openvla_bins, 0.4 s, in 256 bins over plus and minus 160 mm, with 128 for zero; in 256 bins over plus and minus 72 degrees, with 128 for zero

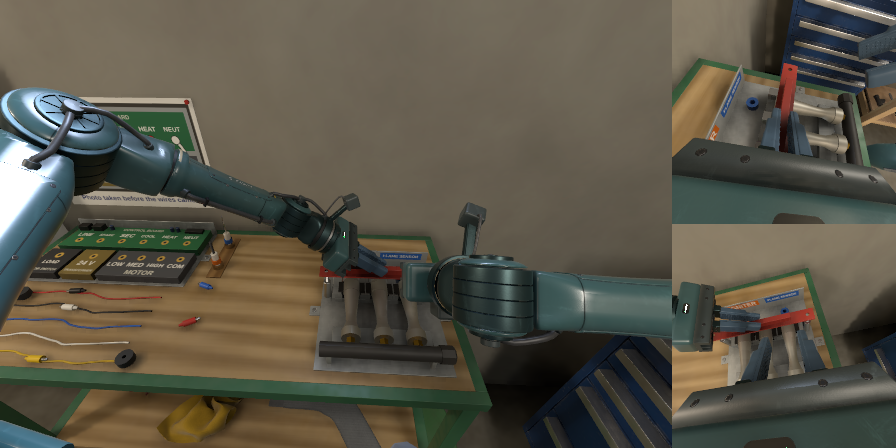R 148 85 453, 4 10 99, 100 2 -5, 37. L 89 87 560, 82 48 31, -5 60 -80, 11. Base. Head 12 36. Camera 495, 0 -81 -58

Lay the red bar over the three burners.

128 128 128 128 128 128 86 128 141 137 128 128 128 0 128 128 128 128 128
